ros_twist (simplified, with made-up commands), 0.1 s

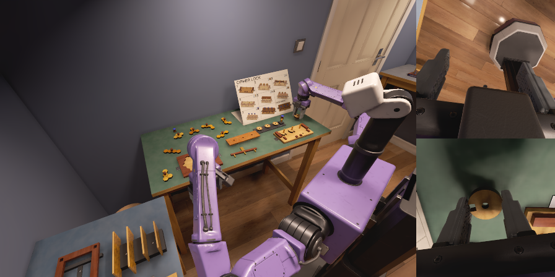R 484 -552 38, 0 0 -100, -99 13 0, 42. L 350 360 192, 0 0 -100, 0 -100 0, 94. Base. Camera 32 585 748, 62 -48 -63, -65 -75 -7

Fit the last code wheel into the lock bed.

right_twist: {linear: {x: -0.027, y: 0.043, z: 0.074}, angular: {x: -0.04, y: -0.03, z: 1.66}}
right_gripper: {position: 0.032}
left_twist: {linear: {x: 0.000, y: 0.000, z: 0.000}, angular: {x: 0.00, y: 0.00, z: 0.00}}
left_gripper: {position: 0.094}
cmd_vel: {linear: {x: 0.000, y: 0.000}, angular: {z: 0.00}}
